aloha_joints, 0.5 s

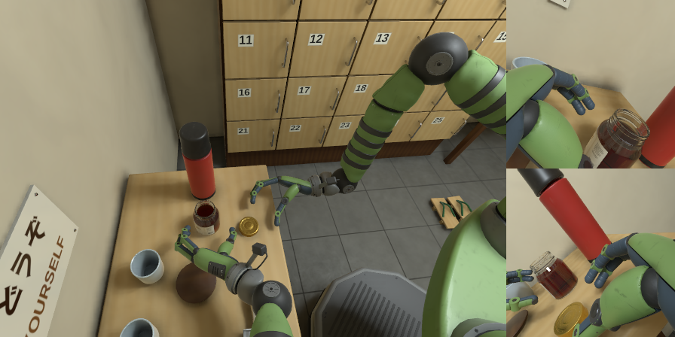R joints -12 69 -4 112 150 67 -121, 612 118 34, 13 93 -34, 99 -9 12, 81, tips 15 -7 144, 23 88 144, 6 89 144. L joints 68 69 57 124 -6 -51 -14, 680 277 68, 64 -56 -53, -71 -69 -14, 99, tips 15 16 143, 23 -98 144, 6 -98 143. Torso joints 478. Camera 434 467 720, 35 -51 -78, -79 -61 5
[1.193, 1.207, 1.002, 2.163, -0.097, -0.883, -0.247, 0.84, 0.015, 0.016, 0.143, 0.023, -0.098, 0.144, 0.006, -0.098, 0.143, -0.208, 1.197, -0.065, 1.955, 2.614, 1.176, -2.107, 0.68, 0.015, -0.007, 0.144, 0.023, 0.088, 0.144, 0.006, 0.089, 0.144, 0.478]

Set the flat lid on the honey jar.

[1.081, 1.298, 0.963, 2.059, -0.097, -0.932, -0.264, 0.81, 0.015, 0.014, 0.143, 0.023, -0.097, 0.144, 0.006, -0.096, 0.143, -0.262, 1.276, -0.028, 1.868, 2.721, 1.161, -2.142, 0.61, 0.015, -0.003, 0.145, 0.023, 0.084, 0.144, 0.006, 0.084, 0.143, 0.477]
